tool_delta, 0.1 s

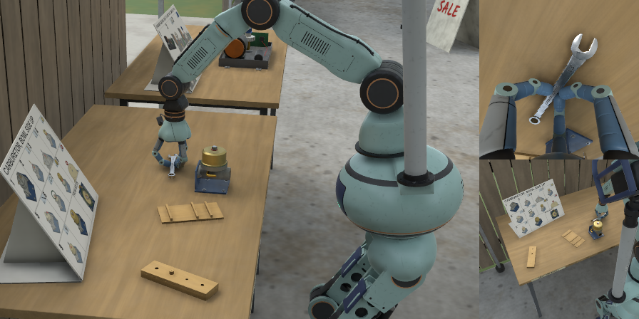R -161 845 1968, 1 100 1, 100 -1 7, 8, tips 0 -19 133, 6 5 133, -7 5 133. Base. Camera 852, 1 38 92, 100 -4 0

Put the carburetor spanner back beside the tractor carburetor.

R500500503500500500492t500505497i495496496m505496496 B500500500
